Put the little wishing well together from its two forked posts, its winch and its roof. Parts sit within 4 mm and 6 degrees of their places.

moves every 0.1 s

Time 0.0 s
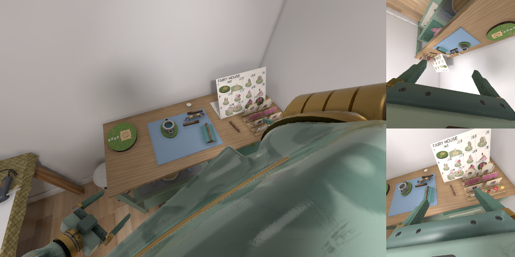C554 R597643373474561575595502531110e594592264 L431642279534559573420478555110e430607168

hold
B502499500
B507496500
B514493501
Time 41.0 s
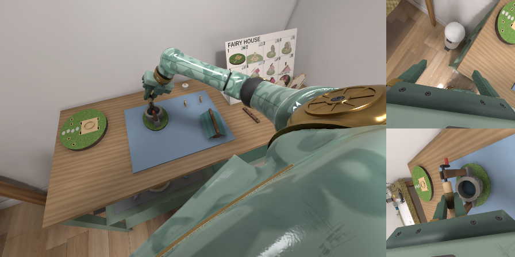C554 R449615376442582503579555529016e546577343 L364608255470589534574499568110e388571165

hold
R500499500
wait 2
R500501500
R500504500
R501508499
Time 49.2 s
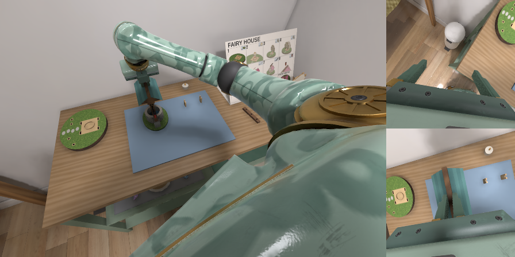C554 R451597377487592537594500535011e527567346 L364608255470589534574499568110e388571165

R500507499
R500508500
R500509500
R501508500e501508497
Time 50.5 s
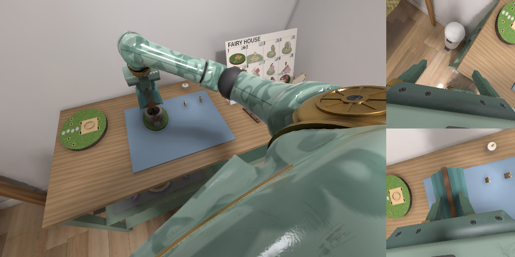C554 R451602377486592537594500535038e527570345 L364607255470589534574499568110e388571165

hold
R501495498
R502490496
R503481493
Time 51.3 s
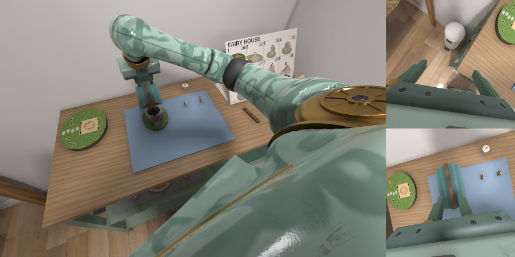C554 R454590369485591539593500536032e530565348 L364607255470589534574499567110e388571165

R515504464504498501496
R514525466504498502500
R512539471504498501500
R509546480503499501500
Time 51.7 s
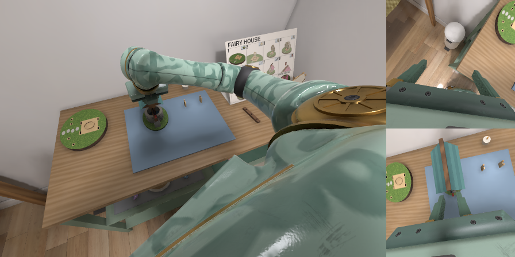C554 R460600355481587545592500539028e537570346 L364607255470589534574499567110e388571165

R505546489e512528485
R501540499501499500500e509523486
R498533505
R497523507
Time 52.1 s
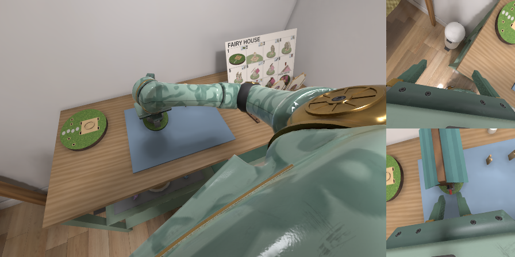C554 R460615354481587546592499540028e541580341 L364608255470589534574499568110e388571165

R498514506
R499506503
hold
hold
R500503501
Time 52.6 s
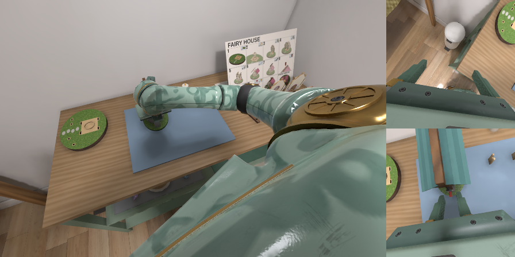C554 R459619356481587546592499540028e541581340 L364608255470589534574499568110e388571165

R499507503
R498511504499501501500
R498511504
R498509503
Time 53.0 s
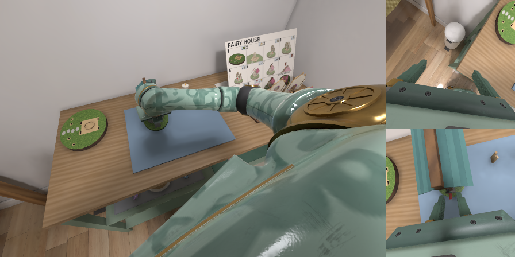C554 R458623358481587545592500539028e541582340 L364608255470589534574499568110e388571165

R499505502
R500502501
hold
hold
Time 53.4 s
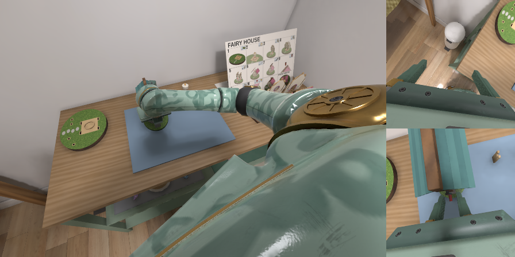C554 R458625358480587545592501539028e541582339 L364608255470589534574499568110e388571165

R500500500500500500472
hold
R500499500
hold
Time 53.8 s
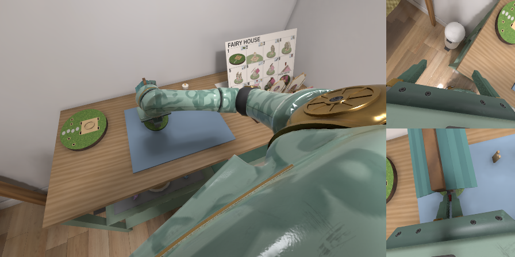C554 R458625358480587545592501539007e541582339 L364608255470589534574499568110e388571165

R500499500500500500521
hold
hold
hold
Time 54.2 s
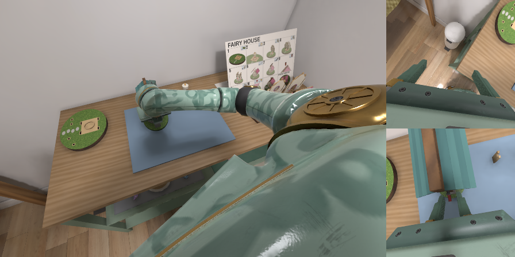C554 R458625358481587545592501539028e541582339 L364608255470589534574499568110e388571165

hold
hold
R502495498
R503490495500500500510
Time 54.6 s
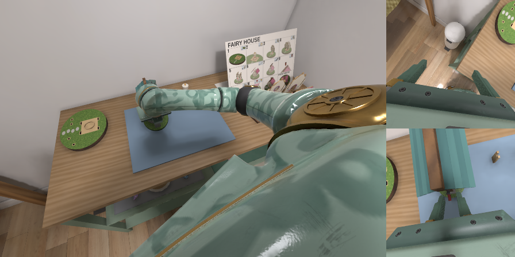C554 R458623358480587545592501539028e541582340 L364608255470589534574499568110e388571165

R505481491
R508473486500500500526
R514465481
R520461478500500500504
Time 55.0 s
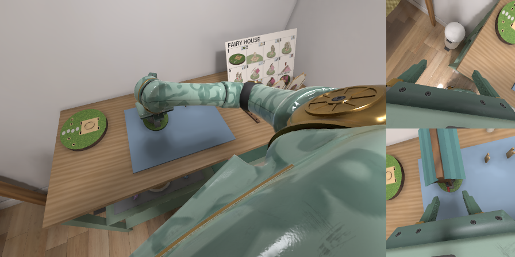C554 R462613353480587545592501539056e543580341 L364608255470589534574499567110e388571165

R525461476
R526464476
R520473481
R513483488
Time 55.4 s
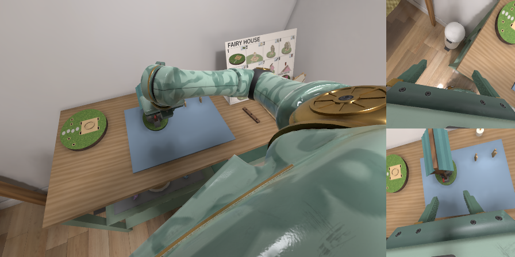C554 R471598343480587545592501539060e546572346 L364608255470589534574499567110e388571165

R507492494
R503497498
hold
hold
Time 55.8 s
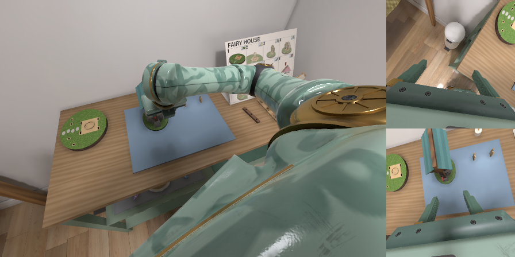C554 R473597342480587545592501539060e547569347 L364608255470589534574499567110e388571165

hold
hold
hold
hold
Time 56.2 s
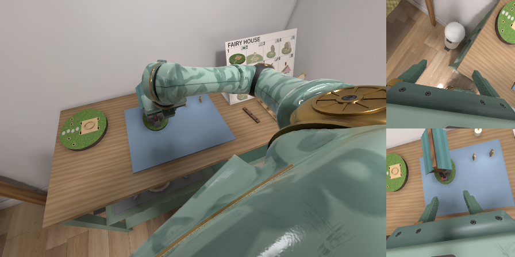C554 R473597342480587545592501539060e547569347 L364608255470589534574499568110e388571165

hold
hold
hold
hold
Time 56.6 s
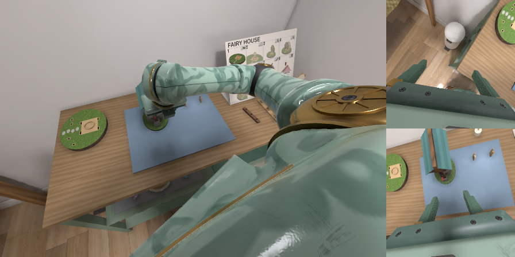C554 R473597342480587545592501539060e547569347 L364608255470589534574499568110e388571165

done
